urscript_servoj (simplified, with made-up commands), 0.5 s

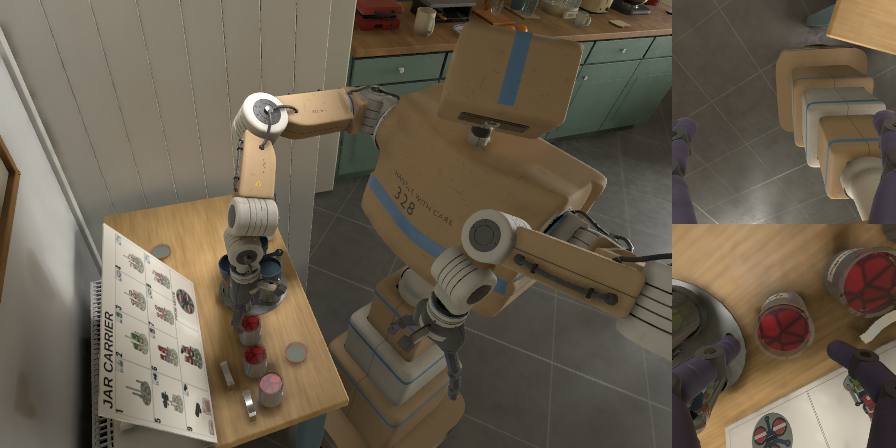R joints 102 8 -122 79 -62 17 127, 442 -156 103, -1 0 -100, 83 56 0, 64, tips 0 -41 146, 0 40 147. L joints 132 28 -107 129 -70 30 -80, 295 197 273, 0 0 -100, -1 -100 0, 126, tips 0 75 146, 0 -74 147. Torso joints 531. Base. Camera 699 348 955, -50 -51 -70, -78 62 10
right: servoj([1.7871, 0.1451, -2.1336, 1.3743, -1.0809, 0.2974, 2.2173])
right: rq_move(125)
right: set_thumb([0.000, -0.041, 0.146])
right: set_index([0.000, 0.040, 0.147])
left: servoj([2.3078, 0.4973, -1.8666, 2.2511, -1.2179, 0.5240, -1.3937])
left: rq_move(0)
left: set_thumb([0.000, 0.075, 0.146])
left: set_index([0.000, -0.074, 0.147])
set_torso([0.531])
set_base([0.000, 0.000, 0.0000])

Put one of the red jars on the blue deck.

right: servoj([1.7088, 0.1277, -2.1551, 1.3200, -1.0434, 0.2549, 2.1956])
right: rq_move(124)
